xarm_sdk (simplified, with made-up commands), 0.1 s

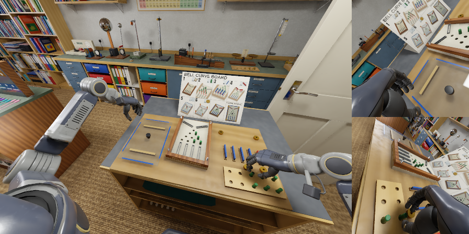R 414 -255 66, 3 5 -100, 56 83 6, 24, tips 15 28 125, 24 67 126, 6 66 125, -10 40 66, -21 39 60. L 551 333 152, 0 0 -100, -91 42 0, 39, tips 15 -20 124, 21 -74 125, 4 -74 125, -12 -74 122, -28 -76 109. Base. Camera 116 18 564, 74 16 -65, 21 -98 0
right.set_servo_cartesian([414.3, -255.4, 65.8, 176.7, -0.2, 145.8])
right.set_gripper_position(210)
right.move_thumb(14.7, 27.7, 124.6)
right.move_index(23.8, 66.6, 125.7)
right.move_middle(6.5, 66.2, 125.2)
right.move_ring(-9.8, 40.1, 65.9)
right.move_little(-21.0, 39.3, 59.8)
left.set_servo_cartesian([550.6, 332.7, 151.5, 179.9, 0.1, -115.1])
left.set_gripper_position(348)
left.move_thumb(15.3, -19.7, 124.1)
left.move_index(20.9, -73.8, 125.1)
left.move_middle(4.1, -74.2, 125.0)
left.move_ring(-12.4, -74.3, 121.7)
left.move_little(-27.5, -76.2, 109.3)
base.move(0.0, 0.0, 0.0)

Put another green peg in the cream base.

right.set_servo_cartesian([414.3, -255.4, 57.3, 176.7, -0.1, 145.8])
right.set_gripper_position(110)
right.move_thumb(14.7, 33.7, 124.6)
right.move_index(23.7, 60.6, 125.7)
right.move_middle(6.5, 61.2, 125.2)
right.move_ring(-9.8, 40.4, 65.7)
right.move_little(-21.5, 39.3, 59.1)
left.set_servo_cartesian([550.5, 332.7, 151.6, 179.9, 0.1, -115.1])
left.set_gripper_position(350)
left.move_thumb(14.8, -19.4, 123.6)
left.move_index(20.9, -74.0, 125.1)
left.move_middle(4.1, -74.0, 125.4)
left.move_ring(-12.4, -74.1, 121.7)
left.move_little(-27.5, -76.8, 109.3)
base.move(-0.1, -0.1, 0.0)
